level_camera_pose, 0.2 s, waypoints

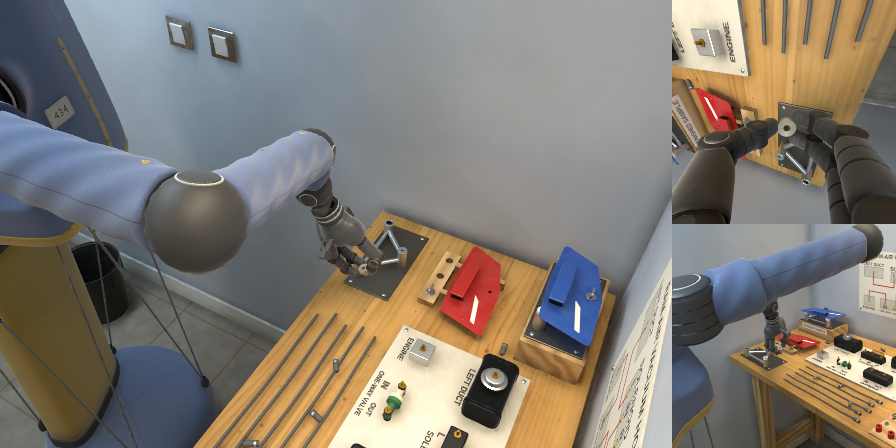R 67 954 932, 41 91 6, -80 33 50, 13, tips 0 -18 176, 15 18 178, -15 18 178. Base. Camera 1067, 0 66 75, 100 0 0
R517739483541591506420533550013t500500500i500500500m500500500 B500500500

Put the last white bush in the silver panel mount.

R519739495543590507420534550001t500509497i500493498m500494498 B500499500
